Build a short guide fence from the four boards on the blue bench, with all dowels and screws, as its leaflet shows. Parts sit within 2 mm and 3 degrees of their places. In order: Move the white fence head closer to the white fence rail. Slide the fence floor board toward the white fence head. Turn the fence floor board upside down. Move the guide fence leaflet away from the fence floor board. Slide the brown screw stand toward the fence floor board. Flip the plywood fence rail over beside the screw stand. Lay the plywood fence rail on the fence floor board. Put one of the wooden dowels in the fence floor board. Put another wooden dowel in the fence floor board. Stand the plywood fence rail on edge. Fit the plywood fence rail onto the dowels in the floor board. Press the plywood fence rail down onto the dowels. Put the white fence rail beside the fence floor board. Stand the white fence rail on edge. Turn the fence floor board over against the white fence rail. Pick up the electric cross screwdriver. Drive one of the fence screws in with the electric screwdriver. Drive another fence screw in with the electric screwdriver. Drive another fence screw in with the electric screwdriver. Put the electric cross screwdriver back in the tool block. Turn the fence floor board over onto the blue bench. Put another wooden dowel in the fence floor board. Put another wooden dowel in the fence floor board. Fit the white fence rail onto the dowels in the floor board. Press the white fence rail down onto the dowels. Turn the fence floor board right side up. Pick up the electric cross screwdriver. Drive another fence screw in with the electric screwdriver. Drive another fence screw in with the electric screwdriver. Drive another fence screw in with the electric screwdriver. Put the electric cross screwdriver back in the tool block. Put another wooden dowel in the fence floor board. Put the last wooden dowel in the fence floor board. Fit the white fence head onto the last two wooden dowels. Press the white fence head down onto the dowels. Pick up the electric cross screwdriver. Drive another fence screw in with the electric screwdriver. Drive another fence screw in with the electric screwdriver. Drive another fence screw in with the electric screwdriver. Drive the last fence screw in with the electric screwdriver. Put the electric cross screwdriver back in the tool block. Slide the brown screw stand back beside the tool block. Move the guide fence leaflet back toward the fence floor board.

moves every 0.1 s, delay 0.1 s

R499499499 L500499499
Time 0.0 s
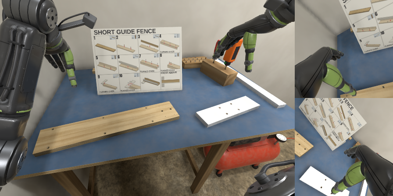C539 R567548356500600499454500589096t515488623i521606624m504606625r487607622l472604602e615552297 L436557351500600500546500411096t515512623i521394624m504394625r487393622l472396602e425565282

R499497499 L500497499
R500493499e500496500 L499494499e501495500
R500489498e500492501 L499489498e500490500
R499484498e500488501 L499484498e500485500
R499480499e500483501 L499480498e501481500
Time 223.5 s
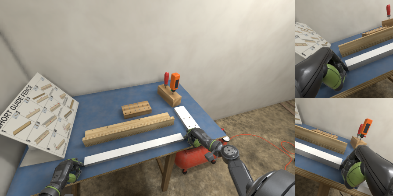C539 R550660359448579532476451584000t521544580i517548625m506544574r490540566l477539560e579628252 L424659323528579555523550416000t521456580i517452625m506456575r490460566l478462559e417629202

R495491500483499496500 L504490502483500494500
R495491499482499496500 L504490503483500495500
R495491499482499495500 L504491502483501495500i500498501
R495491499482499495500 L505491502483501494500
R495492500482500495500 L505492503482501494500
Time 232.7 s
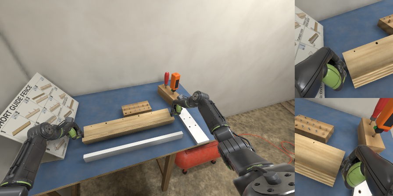C539 R536655399463591481471508595000t521544580i517549625m506544574r490540566l477539560e573609310 L411654360541591505531492405000t521456580i517448626m506456575r490460566l478462559e416605259

R490488502 L508489506i501504499
R491489498 L509489503
R492490494 L510490499
R492492490 L511492495i501505498
R493493488 L512494492
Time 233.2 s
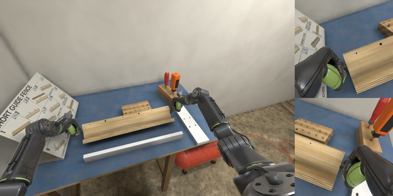C539 R536652399464591481471508595000t521544580i517549625m506544574r490540566l477539560e573607312 L411650361541591506531492405000t521456580i517450625m506456575r490460566l478462559e415603261

R494495486 L513495490i501505498
R494496485 L513498489i501503499
R494497484 L513499489i500502500
R494495484 L514497488i500502499
R494491484 L514493488i501504499
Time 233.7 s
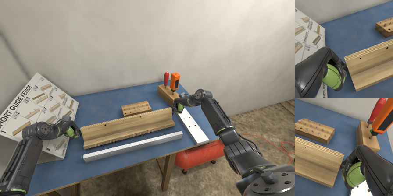C539 R537650394463591481471508595000t521544580i517548624m506544574r490540566l477539560e577609308 L413648356541591506531493405000t521456580i517452625m506456575r490460566l478462559e413608255

R493488484 L513490489e496506490
R494488483500498502500i500502500 L513488489502501498500
R494491483503498503500 L514490489505501499500
R494493485508499505500 L514492491509502500500
R493495486512499507500i500502500 L513495492513502501500i501505498
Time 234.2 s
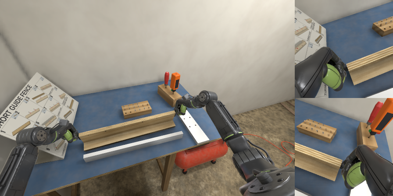C539 R539646388463592484470504595000t521544580i517550625m506544574r490540566l477539560e583611301 L415645349539591510532497405000t521456580i517452625m506456575r490460566l478462559e411612247

R493496486516498508500 L513496492517501502500
R493497486518498508500 L514497491519501503500
R493497486518498508500i500503500 L514497491519502504500
R492498486518498508500 L514499491519502504500
R492498486518498508500 L514500491519502503500
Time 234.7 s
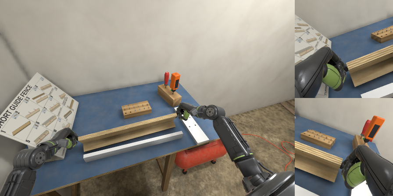C539 R540645384454588512471472592000t521544580i517549625m506544574r490540566l477539560e586619286 L415643346530588537529528409000t521456580i517453624m506456575r490460566l478462559e412622233

R493499487514498507500 L514501491515502502500
R493499487510498505500i499504501 L514502491511501501500
R493499485506498504500 L515503489506501500500
R493500482 L516504486
R494501480 L516506485i501504499
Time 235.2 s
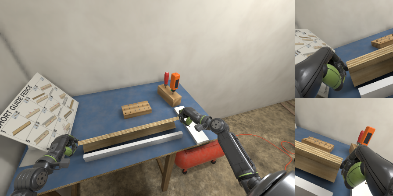C539 R542645380448580530474452584000t521544580i517550625m506544574r490540566l477539560e585624273 L417643341525580555527549417000t521456580i517451625m506456575r490460566l478462559e415627220

R494503480 L515509485
R493506482i500502500 L515511487i501507498
R493508484 L514512489i502509497
R492509487i500502500 L513511492
R490509489 L512511495
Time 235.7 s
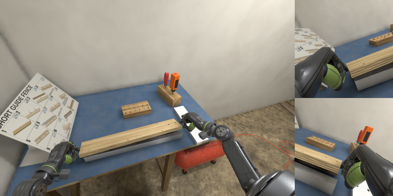C539 R545647373448580530474452584000t521544580i517550625m506544574r490540566l477539560e586625267 L419646335525580555527548417000t521456580i518456623m506456575r490460566l478462559e417629214

R490503493 L511505498i501503499
hold
Ri500504501
Li500502499
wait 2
R494498497 L507500499i500498501
R498498498i500504501 L503500498
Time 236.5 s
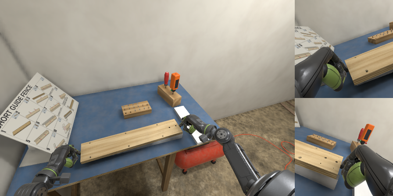C539 R545649371448580530474452584000t521544580i517550625m506544574r490540566l477539560e586625264 L420648333525580554527548416000t521457580i518456623m506456575r490460566l478462559e417629211

R502496500 L499499497i500501500
R505494502499499500500 L495497497500501499500i500499500
R507485503495500498500 L491486497496500498500
R507475503491500497500i500499500 L490475498491500497500i499497501
R506468503488500496500i500498500 L493467499488500496500
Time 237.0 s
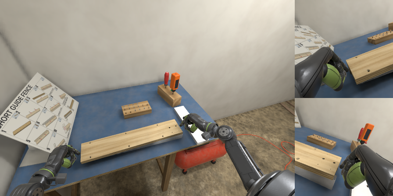C539 R547647372447581526473455585000t521544580i517550625m506544574r490540566l477539560e589623267 L418646332528581552527545415000t521456580i518454624m506456575r490460566l478462559e414628211

R505467503488500496500 L494467500487500496500
R503477501492500497500 L496478500492501498500
L498492499497501499500
hold
hold
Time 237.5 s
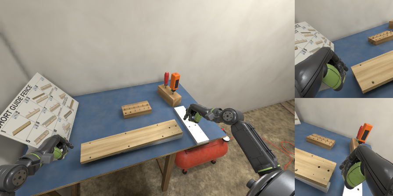C539 R549635373452587512471471591000t521544580i518547624m506544574r490540566l477539560e597615274 L416634331533587538529529409000t521456580i517452625m506456575r490460566l478462559e408624218

hold
hold
L500499500
L500499501
hold
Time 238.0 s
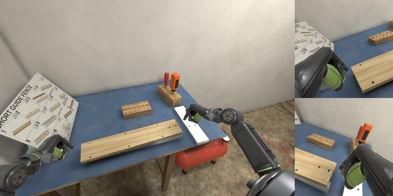C539 R549635373452587512471471591000t521544580i518547624m506544574r490540566l477539560e597615274 L416634332533587538529529409000t521456580i517452625m506456575r490460566l478462559e408624218

hold
hold
L509497490500502504500
L520495482499505507500
L530493475498508510500
L536491470498510512500
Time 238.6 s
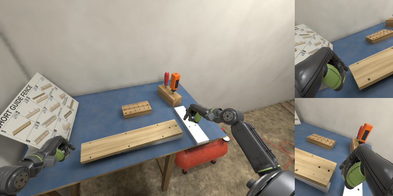C539 R549635373452587512471471591000t521544580i518547624m506544574r490540566l477539560e597615274 L420634328529588537524530408000t521456580i517452625m506456575r490460566l478462559e409624216

L539491468498510513500
L539491468498510513500
L538491468498511513500
L537492468497510513500
L530493474498508511500
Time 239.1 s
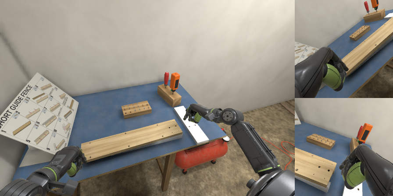C539 R549635373452587512471471591000t521544580i518547624m506544574r490540566l477539560e597615274 L440630312513595529499529404000t521456580i517452625m506456575r490460566l478462559e409625211

L522494482499506507500
L511497490499504503500
hold
hold
hold
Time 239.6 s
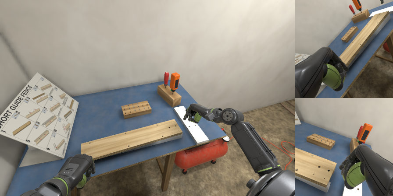C539 R549635373452587512471471591000t521544580i518547624m506544574r490540566l477539560e597615274 L450628304504596526487526404000t521456580i517452624m506456575r490460566l478462559e411626211

B503499498
L500499499 B512495493
B525489486
B538483480
B547478475
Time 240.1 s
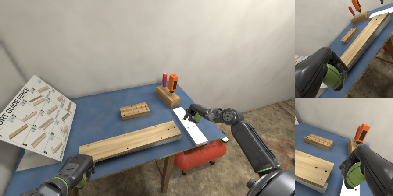C538 R549634374452587513471470591000t521544580i518547624m506544574r490540566l477539560e597615277 L450627305504596527487527405000t521456580i517452624m506456575r490460566l478462559e411626214

B552476472
B553476470
B551477471
B545479475
B536483480
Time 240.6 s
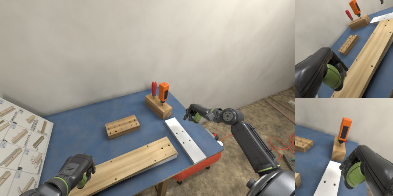C539 R549636373452587512471471591000t521544580i518547624m506544574r490540566l477539560e597615273 L450628304504597526487526404000t521456580i517452624m506456575r490460566l478462559e411626211

B525489486
B512495493
hold
hold
hold
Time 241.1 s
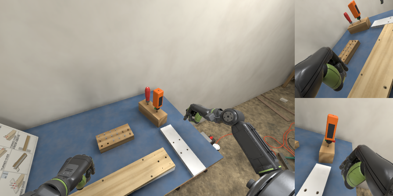C539 R549636371452587512470471591000t521544580i518547624m506544574r490540566l477539560e597615271 L450628302504597526487526404000t521456580i517452624m506456575r490460566l478462559e411626208

hold
hold
hold
hold
hold
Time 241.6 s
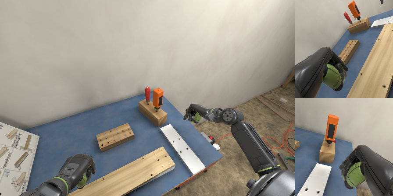C539 R549636373452587512471471591000t521544580i518547624m506544574r490540566l477539560e597615274 L450628304504597526487526404000t521456580i517452624m506456575r490460566l478462559e411626211

hold
hold
Rt500501503i499507502m500500502
Rt499495525i498522505m500500516r500498509l501499503
Rt495474542i500539504m498517538r499505532l501497520
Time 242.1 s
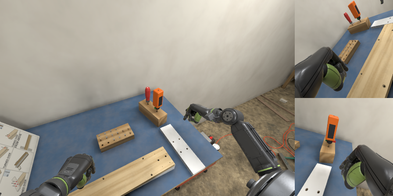C539 R549635373452587512471471591000t521544581i517547624m506544575r490540566l477539560e597615274 L450628304504597526487526404000t521456580i517452624m506456575r490460566l478462559e411626211

Rt495450539i501547500m498551547r497536553l498518544
Rt496449520i504541496m498556535r498563545l493552544
Rt499470503i504526495m500542513r499562523l492564523
Rt500487497m501519500r499531503l497546501
Rt499494499m500510499r500512498l500522493
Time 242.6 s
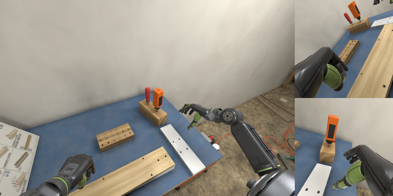C539 R549635373452587512470471591090t516494625i519601626m504596626r488594623l472581610e597615274 L450628304504597526487526404000t521456580i517452624m506456575r490460566l478462559e411626211

Rr500505499
Rl500505497
R497493500500500499500t500516502i500492500m500488500r500489500l500494503
R493483503500499497500t500518502i500490500m500488500r500488500l500490505
R487471506500497495500t500516501m500488500r500489500l500489505
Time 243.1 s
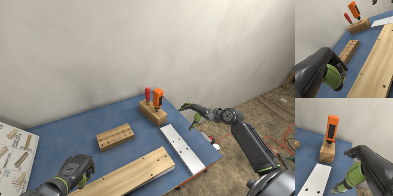C539 R549635373452587512470471591096t515491623i521601626m504604625r488604622l472601604e597615275 L450628304504597526487526404000t521456580i517452624m506456575r490460566l478462559e411626211

R483461509499496494500t500509500i500491499m500488500r500489500l500492503
R481455510499496493500i500496500m500494500r500490500
R480453510499496492500t500503500i500495500m500495500r500496500l500496500
R479453510500496492500t500505500m500500499r500497500l500498500
R480453510500496493500t501519498i500491500m500496499
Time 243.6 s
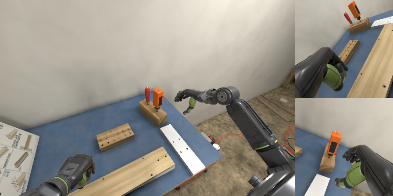C539 R540615378462592508461476589064t515509625i520588625m504587625r488586622l472588609e600604291 L450628304504597526487526404000t521456580i517452624m506456575r490460566l478462559e411626211

R479455511499495492500t500506500i500497500m500498500
R476460513499495491500t500495500i501499500m500498501
R473471515499494490500
R470486516499493488500t500492500
R467498517500492486500i500501500
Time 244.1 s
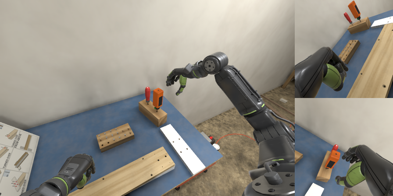C539 R528595385478597503449486585057t515512625i521583625m504585626r488585622l472587609e593588313 L450628304504597526487526404000t521456580i517452624m506456575r490460566l478462559e411626211

R465504518500492486500
R469508516500493488500
R477512511500496493500
R487511506
R495505502501499500500
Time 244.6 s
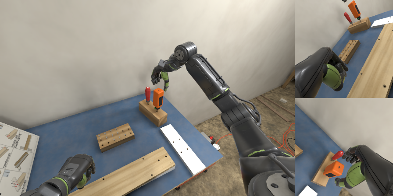C539 R513598394500600499437500578060t515509624i521584625m504585626r488585622l472587609e574585326 L450628303504597526487526404000t521456580i517452624m506456575r490460566l478462559e412626211

hold
hold
hold
R498504498
R497511498500499500500
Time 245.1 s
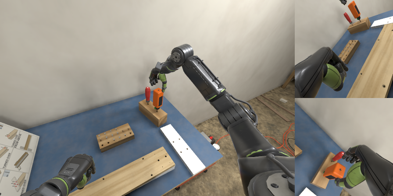C539 R512600395500600500436500577060t515509624i521584625m504585626r488585622l472587609e572585327 L450628303504597526487526404000t521456580i517452624m506456575r490460566l478462559e411626211

R497519498
R498525498
R499527499
R500527499
R500526498
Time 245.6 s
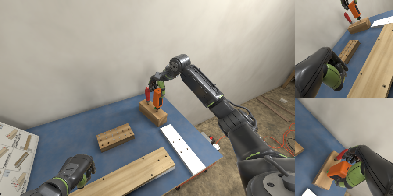C539 R511611395500600500435500576060t515509624i521584625m504585626r488585622l472587609e573590324 L450628304504597526487526404000t521456580i517452624m506456575r490460566l478462559e411626211

R499524498
R499517499
R499510499
R500504499
hold
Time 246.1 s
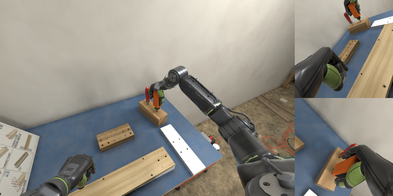C539 R511623395500600500435500576060t515509624i521584625m504585626r488585622l472587609e574594321 L450628304504597526487526404000t521456580i517452624m506456575r490460566l478462559e411626211

hold
Rt500505500i500495500m500495500r500495500l500495500
hold
Rt500505500i500495500m500495500r500495500
Rt500504500i500495500m500494500r500495500l500496500
Rt500504500i500495500m500494500r500495500l500496500
